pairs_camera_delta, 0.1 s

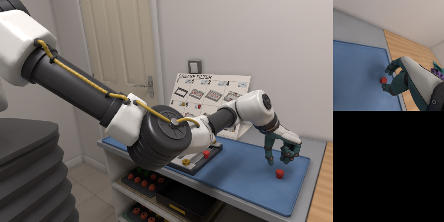R 349 152 662, 7 95 31, 97 -13 18, 30, tips 15 24 125, 24 69 125, 7 69 126, -10 40 66, -21 39 59. Base. Camera 1284, -7 -95 -30

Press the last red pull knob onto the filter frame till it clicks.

position x=+5 y=+3 z=-7 rotation rx=+0.0 ry=+1.8 rz=+0.5 grip=-1 thumb thumb_x=+0 thumb_y=+0 thumb_z=+0 index index_x=-1 index_y=+0 index_z=+0 ring ring_x=+0 ring_y=+0 ring_z=+0 little little_x=+0 little_y=+0 little_z=+0 | base forward=+0 left=+0 turn_left=+0.0
